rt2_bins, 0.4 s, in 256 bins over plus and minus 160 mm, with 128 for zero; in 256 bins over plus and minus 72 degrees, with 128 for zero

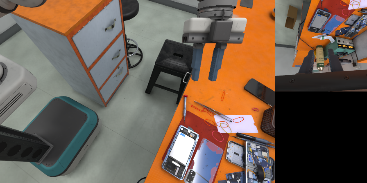R 322 -696 238, -59 -30 -75, 46 -89 0, 30. Camera 78 -651 516, 41 23 -88, 48 -88 -1

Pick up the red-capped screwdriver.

0 128 128 97 128 128 128 185
